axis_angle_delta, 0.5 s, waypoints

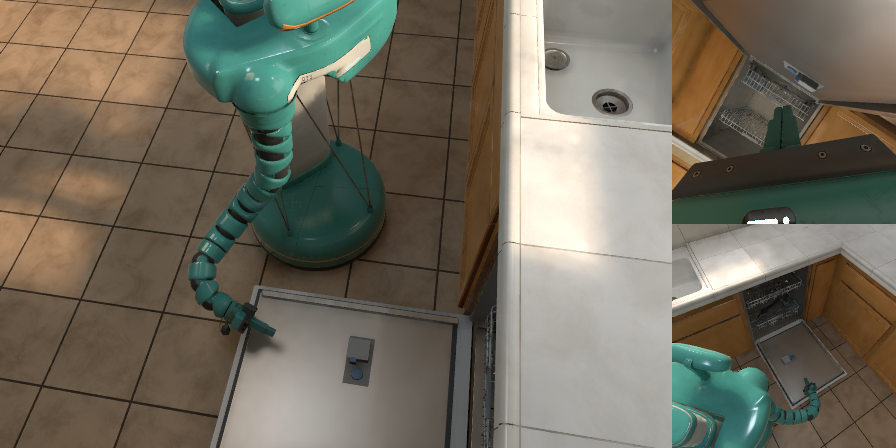R 429 -452 269, 82 49 -29, -53 47 -70, 0. Camera 1096 -596 1925, -45 28 -85, 57 82 -4

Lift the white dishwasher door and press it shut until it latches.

position: -16.4 -5.3 -11.0; rotation: 0.53 0.49 -0.69 29.7; gripper: 0.5
